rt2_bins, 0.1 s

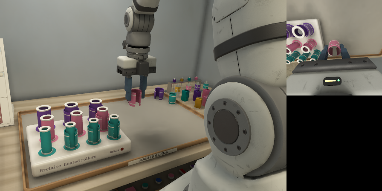R 468 -138 136, 0 -1 -100, -18 -98 1, 38. Camera -19 276 376, 69 -63 -35, -66 -75 7

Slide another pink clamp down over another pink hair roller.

0 131 146 134 128 128 128 186
